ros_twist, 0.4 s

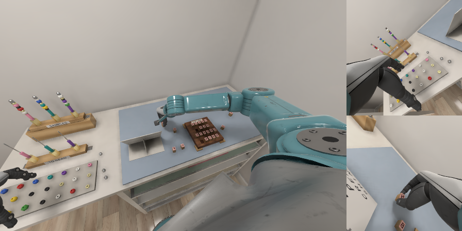R 508 -246 67, 1 0 -100, 99 -11 1, 5, tips 15 33 124, 16 60 125, 7 45 63. L 428 256 160, 0 0 -100, -98 20 0, 96, tips 15 12 123, 21 -106 124, 4 -106 125. Base. Head -35 45. Camera 126 -47 551, 58 -41 -71, -57 -82 0

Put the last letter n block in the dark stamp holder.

right_twist: {linear: {x: -0.147, y: -0.167, z: 0.032}, angular: {x: 0.00, y: 0.00, z: -0.18}}
right_gripper: {position: 0.000}
right_thumb: {thumb_x: 0.000, thumb_y: 0.000, thumb_z: 0.000}
right_index: {index_x: 0.000, index_y: 0.000, index_z: 0.000}
right_middle: {middle_x: 0.000, middle_y: 0.000, middle_z: 0.000}
left_twist: {linear: {x: 0.000, y: 0.000, z: 0.000}, angular: {x: 0.00, y: 0.00, z: 0.00}}
left_gripper: {position: 0.096}
left_thumb: {thumb_x: 0.000, thumb_y: 0.000, thumb_z: 0.000}
left_index: {index_x: 0.000, index_y: 0.000, index_z: 0.000}
left_middle: {middle_x: 0.000, middle_y: 0.000, middle_z: 0.000}
cmd_vel: {linear: {x: 0.000, y: 0.000}, angular: {z: 0.000}}
head: {pan: 0.00, tilt: 0.00}
